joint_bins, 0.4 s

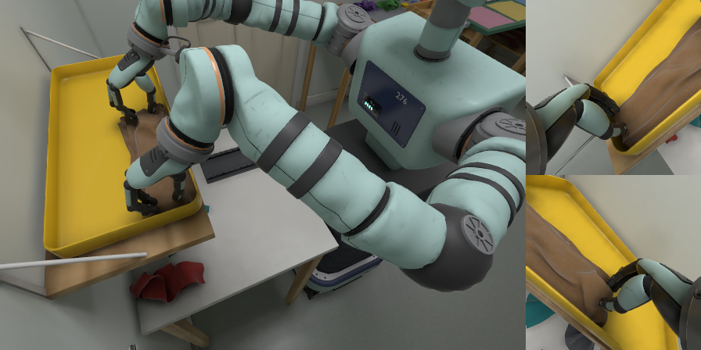R joints 102 48 -59 78 101 -105 84, 629 -123 368, 0 0 -100, 100 0 0, 21, tips 13 23 105, 18 56 105, 3 56 105. L joints 102 43 -57 77 100 -107 87, 628 94 369, 1 0 -100, -100 0 -1, 20, tips 12 -23 104, 17 -56 105, 3 -56 105. Torso joints 227. Base. Camera 586 336 709, -26 -53 -80, -91 40 3

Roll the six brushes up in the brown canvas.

126 128 127 130 126 129 129 66 128 128 128 128 128 128 128 128 128 126 128 127 131 126 130 129 58 129 125 128 128 129 128 128 128 128 128 128 128 128
